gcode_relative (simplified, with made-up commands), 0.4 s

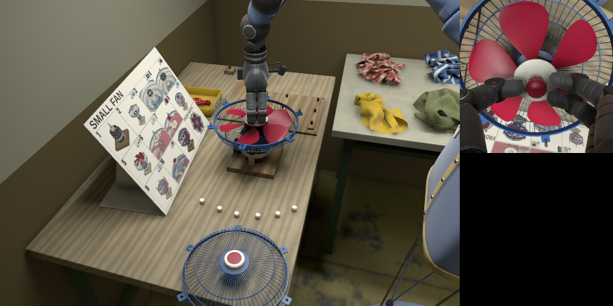R 661 -109 164, 0 0 -100, -41 91 0, 31, tips 0 -28 158, 15 26 160, -15 26 160. Base. Camera 316 779 782, 35 -70 -62, -91 -41 -4

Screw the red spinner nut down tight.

G91 G1 X0.3 Y0.5 Z0.1 A0.0 B-0.2 C41.4 S31.4
